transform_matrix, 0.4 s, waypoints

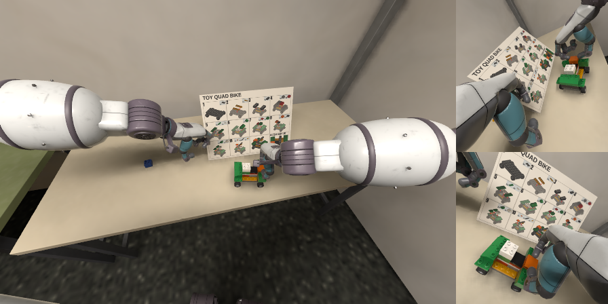R 576 -98 79, -3 6 -100, 100 8 -2, 13, tips 24 34 134, 26 80 135, 9 55 80. L 589 169 135, 2 -1 -100, -82 58 -2, 26, tips 24 -26 134, 25 -90 135, 9 -54 93. Base. Head 6 51. Camera 217 8 606, 63 7 -77, 11 -99 0
right matrix: -0.079 0.997 -0.025 0.576 0.995 0.081 0.061 -0.098 0.063 -0.020 -0.998 0.079; gripper: 0.013; thumb: 0.024 0.034 0.134; index: 0.026 0.080 0.135; middle: 0.009 0.055 0.080
left matrix: -0.576 -0.817 0.017 0.589 -0.817 0.576 -0.005 0.169 -0.005 -0.017 -1.000 0.135; gripper: 0.026; thumb: 0.024 -0.026 0.134; index: 0.025 -0.090 0.135; middle: 0.009 -0.054 0.093
base: 0.000 0.000 0.000
head: 0.109 0.885

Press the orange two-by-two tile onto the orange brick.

right matrix: -0.079 0.996 -0.029 0.576 0.995 0.081 0.058 -0.098 0.060 -0.024 -0.998 0.079; gripper: 0.015; thumb: 0.024 0.033 0.134; index: 0.026 0.081 0.135; middle: 0.009 0.055 0.079
left matrix: -0.586 -0.810 0.015 0.589 -0.810 0.586 -0.007 0.169 -0.003 -0.017 -1.000 0.135; index: 0.024 -0.090 0.135; middle: 0.008 -0.054 0.092
head: 0.102 0.886
